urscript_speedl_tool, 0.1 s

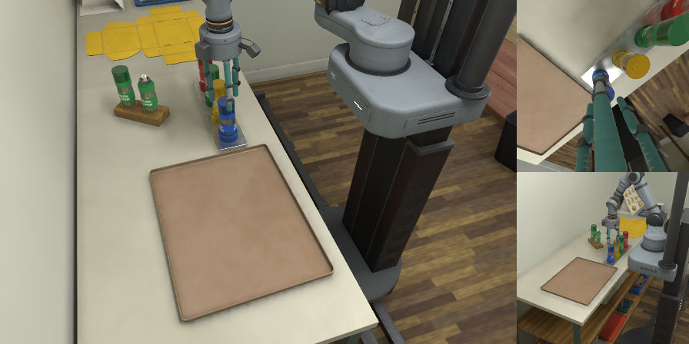R -90 620 888, 0 100 1, -31 0 95, 61. Base. Camera 766, 0 71 70, 100 0 0

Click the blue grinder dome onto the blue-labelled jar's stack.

speedl(in_tool([-0.003, 0.000, -0.146, 0.00, 0.00, 0.00]), a=5)
rq_move(134)
set_base([0.000, 0.000, 0.00])
